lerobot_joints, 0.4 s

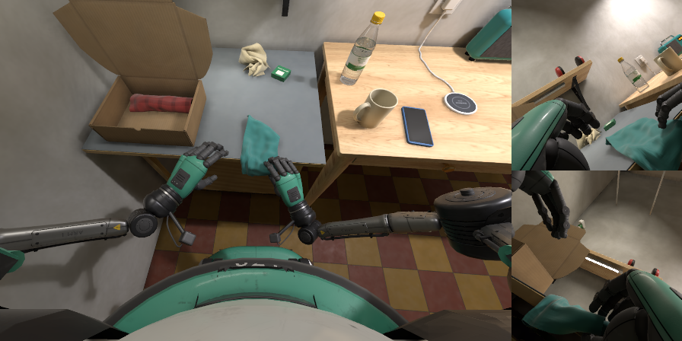R joints 47 35 -115 85 -91 -82 143, 413 -41 0, 83 44 -35, 31 16 94, 25, tips 15 27 124, 21 67 125, 4 68 125, -12 68 122, -28 70 110. L joints 41 70 -94 123 -87 -43 134, 384 104 73, 61 -43 -67, -54 40 -74, 69, tips 15 -5 124, 21 -89 125, 4 -89 125, -12 -90 122, -28 -91 109. Torso joints 232. Base. Head 0 55. Camera 129 0 543, 46 0 -89, 0 -100 0
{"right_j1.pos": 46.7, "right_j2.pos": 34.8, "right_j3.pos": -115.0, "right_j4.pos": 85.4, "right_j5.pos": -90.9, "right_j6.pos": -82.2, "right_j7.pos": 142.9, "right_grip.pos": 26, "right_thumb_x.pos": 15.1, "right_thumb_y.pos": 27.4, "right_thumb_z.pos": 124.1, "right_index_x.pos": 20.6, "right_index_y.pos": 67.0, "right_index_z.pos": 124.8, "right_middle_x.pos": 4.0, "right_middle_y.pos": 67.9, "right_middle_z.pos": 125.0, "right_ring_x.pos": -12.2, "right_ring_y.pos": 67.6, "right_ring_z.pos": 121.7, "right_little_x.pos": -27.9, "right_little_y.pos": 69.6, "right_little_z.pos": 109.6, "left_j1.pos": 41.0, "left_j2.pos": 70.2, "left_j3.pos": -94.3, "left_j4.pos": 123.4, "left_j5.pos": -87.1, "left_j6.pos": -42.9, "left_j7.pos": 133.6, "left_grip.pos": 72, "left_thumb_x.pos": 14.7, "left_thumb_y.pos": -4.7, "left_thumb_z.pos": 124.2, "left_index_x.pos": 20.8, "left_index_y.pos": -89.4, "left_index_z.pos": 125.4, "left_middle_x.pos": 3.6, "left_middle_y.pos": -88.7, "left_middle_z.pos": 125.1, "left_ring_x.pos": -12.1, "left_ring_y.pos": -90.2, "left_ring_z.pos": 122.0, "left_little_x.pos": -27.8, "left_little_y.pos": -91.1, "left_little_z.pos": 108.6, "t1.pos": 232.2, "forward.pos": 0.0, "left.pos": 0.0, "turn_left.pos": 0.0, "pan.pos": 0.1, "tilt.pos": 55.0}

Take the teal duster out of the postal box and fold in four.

{"right_j1.pos": 45.8, "right_j2.pos": 34.8, "right_j3.pos": -115.1, "right_j4.pos": 85.0, "right_j5.pos": -92.4, "right_j6.pos": -84.3, "right_j7.pos": 143.2, "right_grip.pos": 27, "right_thumb_x.pos": 15.3, "right_thumb_y.pos": 26.8, "right_thumb_z.pos": 124.3, "right_index_x.pos": 21.6, "right_index_y.pos": 67.6, "right_index_z.pos": 125.0, "right_middle_x.pos": 4.0, "right_middle_y.pos": 67.2, "right_middle_z.pos": 125.1, "right_ring_x.pos": -12.2, "right_ring_y.pos": 67.3, "right_ring_z.pos": 121.7, "right_little_x.pos": -27.9, "right_little_y.pos": 69.3, "right_little_z.pos": 109.6, "left_j1.pos": 41.0, "left_j2.pos": 70.2, "left_j3.pos": -94.3, "left_j4.pos": 123.3, "left_j5.pos": -87.1, "left_j6.pos": -42.9, "left_j7.pos": 133.6, "left_grip.pos": 72, "left_thumb_x.pos": 14.8, "left_thumb_y.pos": -4.6, "left_thumb_z.pos": 124.2, "left_index_x.pos": 20.8, "left_index_y.pos": -89.6, "left_index_z.pos": 125.4, "left_middle_x.pos": 3.6, "left_middle_y.pos": -88.4, "left_middle_z.pos": 125.1, "left_ring_x.pos": -12.4, "left_ring_y.pos": -89.8, "left_ring_z.pos": 121.9, "left_little_x.pos": -27.8, "left_little_y.pos": -90.9, "left_little_z.pos": 108.8, "t1.pos": 232.2, "forward.pos": 0.0, "left.pos": 0.0, "turn_left.pos": 0.0, "pan.pos": 0.1, "tilt.pos": 54.9}
